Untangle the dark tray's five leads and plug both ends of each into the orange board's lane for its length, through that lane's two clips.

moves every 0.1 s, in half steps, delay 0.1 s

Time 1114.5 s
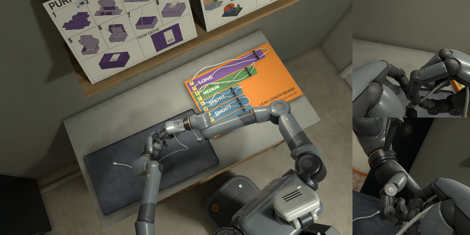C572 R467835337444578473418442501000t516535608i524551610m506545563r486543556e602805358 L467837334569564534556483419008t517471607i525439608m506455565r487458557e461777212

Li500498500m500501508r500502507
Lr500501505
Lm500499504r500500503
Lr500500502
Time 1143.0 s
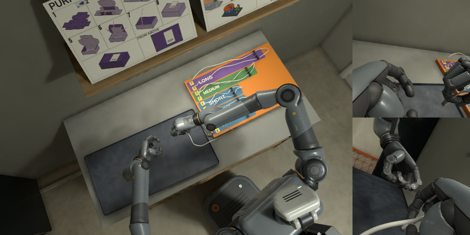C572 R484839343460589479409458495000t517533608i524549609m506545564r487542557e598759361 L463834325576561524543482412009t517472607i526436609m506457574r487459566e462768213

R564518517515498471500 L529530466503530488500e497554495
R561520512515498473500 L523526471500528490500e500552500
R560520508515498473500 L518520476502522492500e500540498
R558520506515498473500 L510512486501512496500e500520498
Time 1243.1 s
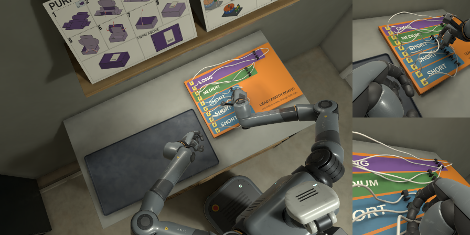C572 R560859393484599504532501595000t518538607i524551609m506544564r487542557e645784351 L515831327570569482514462408010t517472608i526435609m506456575r487460566e462744239

R523504464498468491500
R522508468498468489500
R522510468501468488500
R520510470500470490500
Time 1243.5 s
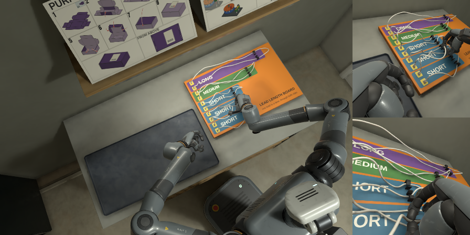C572 R566860385490600500508501600000t518538607i524551609m506545563r486543556e652778350 L515831327570569482514462408010t517472608i526435609m506456575r487460566e462744239

R514508475498478491500
R510506482499484494500
hold
R502500499
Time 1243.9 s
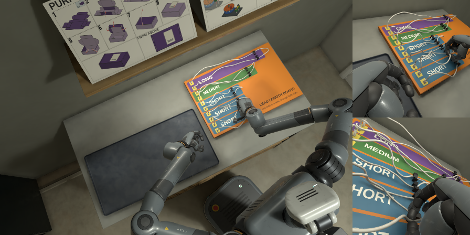C572 R569861380497600499490501599000t518538607i524551609m506545563r486543556e656776350 L515831327570569482514462408010t517472608i526435609m506456575r487460566e462744239

hold
R500500500
hold
R501502496499506504500
R499502494500514510500
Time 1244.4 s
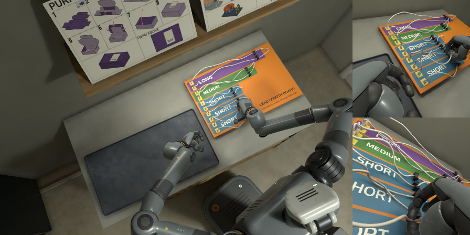C572 R569862379497600499489501599000t518538607i524551609m506545563r486543556e656775349 L515831327570569482514462408010t517472608i526435609m506456575r487460566e462744239

R500504490501520515500
R501506486500524516500e504512493
R499506485500524518500
R499506485500524516500
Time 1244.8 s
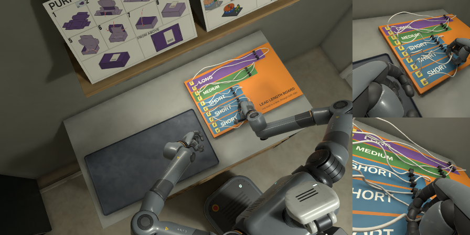C572 R569863377486599500505501600000t518538607i524551609m506545563r486543556e657778348 L515831327570569482514462408010t517472608i526435609m506456575r487460566e462744239

R500504490501520513500
R501502494500514508500
R501500496
R500502498500502502500
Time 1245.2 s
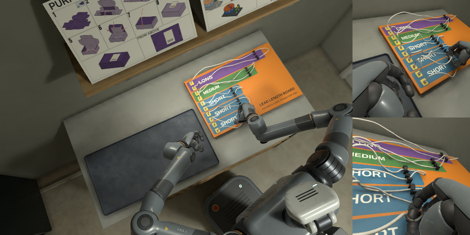C572 R569863375478597503518501598000t518538607i524551609m506545563r486543556e658781346 L515831327570569482514462408010t517472608i526435609m506456575r487460566e462744239

hold
R500500500
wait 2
R496492516500506498500
R495486532500514498500
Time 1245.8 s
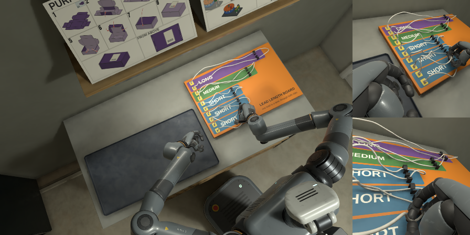C572 R569863375477597503518502598000t518538607i524551609m506545563r486543556e658781346 L515831327570569482514462408010t517472608i526435609m506456575r487460566e462744239

R495486540500516498500
R492488541499516498500
R493492537499520498500
R494496535500522498500e471510510
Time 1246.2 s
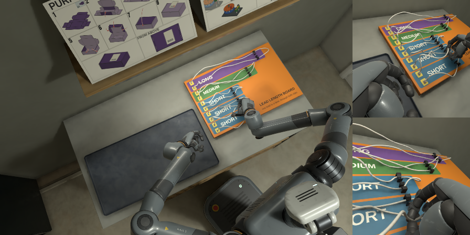C572 R567861383479598505529502596000t518538607i524551609m506545563r486543556e655782347 L515831327570569482514462408010t517472608i526435609m506456575r487460566e462744239

R494500535500522498500
R496502536499522498500
R495502530499518498500
R497500522500514498500
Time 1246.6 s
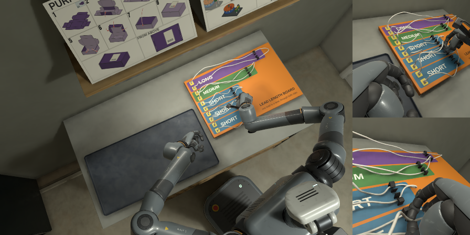C572 R566861391481598507545502589000t518538607i524551609m506545563r486543556e649785349 L515831327570569482514462408010t517472608i526435609m506456575r487460566e462744239

R499500512t500504498i500498497m500499503r500499503
Rt500497500i501506500m500500506r500499505
Rt499493500i501511500m500499509r500497507
Rt500491501i501511501m500501507r500499506
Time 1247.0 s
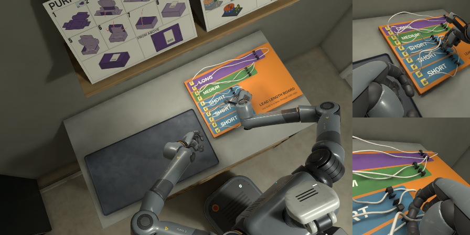C572 R566861394483598508550501586000t518538607i524552608m506544566r487542559e646786349 L515831327570569482514462408010t517472608i526435609m506456575r487460566e462744239

Rm500500505r500499505
Rm500500504r500499504
Rt500499500
hold
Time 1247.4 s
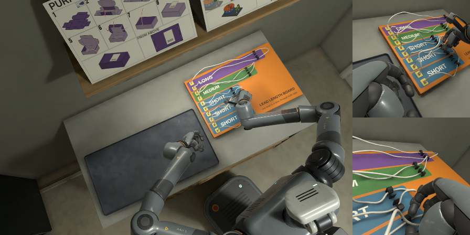C572 R566861394483598509550501586008t518530608i525563609m506545574r487541566e646786349 L515831328570569482514462408010t517472608i526435609m506456575r487460566e462744239

hold
R516500502501500502500
R532500505503498505500
R538504505503498505500
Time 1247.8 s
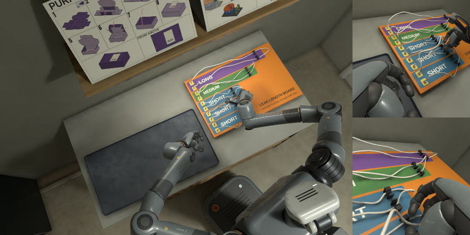C572 R568861394482598509550501587008t518530607i525563609m506544575r487540567e647786349 L514832327570569482514462408010t517472608i526435609m506456575r487460566e462744239

R534506502
R531506501
R526506502
R514504501
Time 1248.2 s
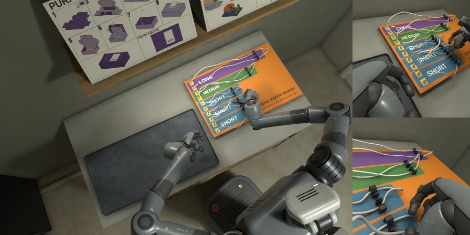C572 R575862395480597510549501587008t518530607i525563609m506544575r487540567e654783347 L515831327570569482514462408010t517472608i526435609m506456575r487460566e462744239

hold
hold
R500490498500492500500
R499482496500482500500e515472506
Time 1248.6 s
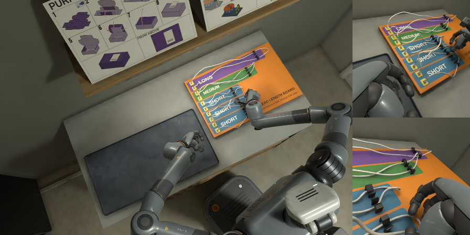C572 R577862395480597510549501587008t518530607i525563609m506544575r487540567e655782347 L515831327570569482514462408010t517472608i526435609m506456575r487460566e462744239

R497484493500476500500
R498490491500474500500
R500496490499476498500
R500498492499482498500
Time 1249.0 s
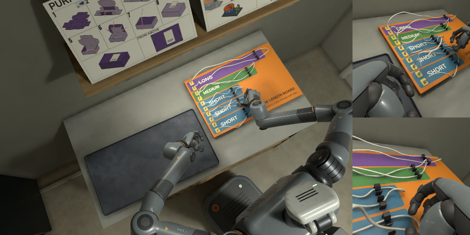C572 R576859393479598506532501595008t518530607i525563609m506544575r487540567e659776347 L515831327570569482514462408010t517472608i526435609m506456575r487460566e462744239

hold
hold
hold
R500508500
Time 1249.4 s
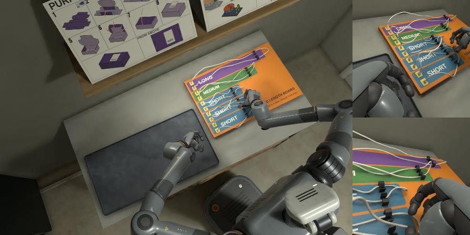C572 R576859393479598504527501596008t518530607i525563609m506544575r487540567e660775347 L515831327570569482514462408010t517472608i526435609m506456575r487460566e462744239

R500518498
R500520498
R502518500
hold
